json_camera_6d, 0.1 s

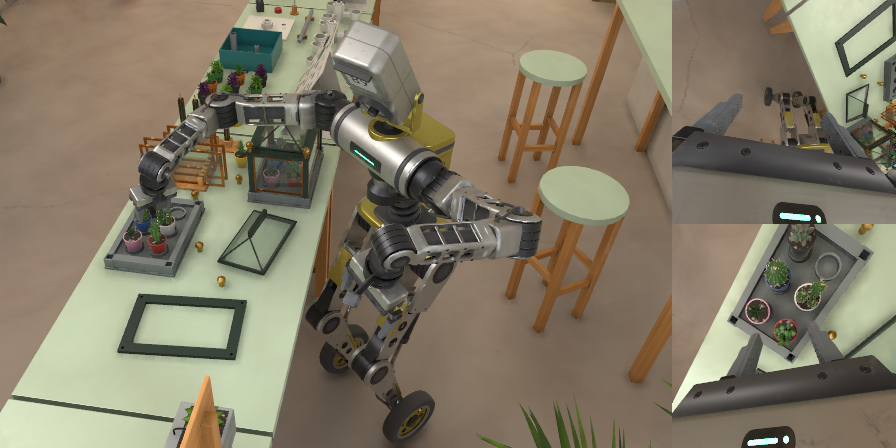R -495 -31 1757, -25 52 82, 79 -38 48, 64. L 55 160 1240, -19 59 79, -58 -71 39, 110. Base. Camera 1315, 4 -75 -66
{"right": {"position": [-0.495, -0.031, 1.757], "rotation": [-0.562, -0.763, 0.319, 0.790, -0.380, 0.481], "gripper": 0.064}, "left": {"position": [0.055, 0.160, 1.240], "rotation": [-0.794, 0.379, -0.476, -0.578, -0.714, 0.395], "gripper": 0.110}, "base": [0.000, 0.000, 0.000]}

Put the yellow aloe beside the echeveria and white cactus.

{"right": {"position": [-0.485, -0.070, 1.763], "rotation": [-0.609, -0.728, 0.316, 0.756, -0.412, 0.509], "gripper": 0.078}, "left": {"position": [0.055, 0.160, 1.240], "rotation": [-0.793, 0.379, -0.476, -0.578, -0.714, 0.395], "gripper": 0.110}, "base": [0.000, 0.000, 0.000]}
